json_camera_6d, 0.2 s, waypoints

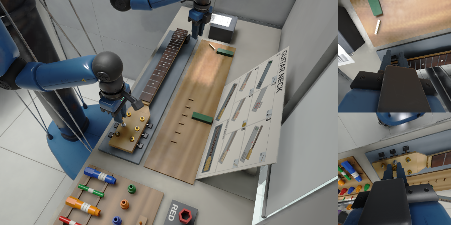R -160 12 776, -3 57 82, 41 -74 53, 15. L 124 -346 1045, -3 57 82, -72 55 -42, 23. Base. Camera 742, 3 -57 -82
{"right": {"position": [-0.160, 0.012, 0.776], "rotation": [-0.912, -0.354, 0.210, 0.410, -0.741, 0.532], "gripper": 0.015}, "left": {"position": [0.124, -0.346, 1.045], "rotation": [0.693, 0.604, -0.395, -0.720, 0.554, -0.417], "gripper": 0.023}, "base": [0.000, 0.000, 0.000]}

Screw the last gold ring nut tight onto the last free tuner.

{"right": {"position": [-0.160, 0.012, 0.777], "rotation": [-0.912, -0.353, 0.209, 0.409, -0.740, 0.534], "gripper": 0.000}, "left": {"position": [0.124, -0.346, 1.045], "rotation": [0.690, 0.606, -0.396, -0.723, 0.551, -0.417], "gripper": 0.023}, "base": [0.000, 0.001, 0.000]}
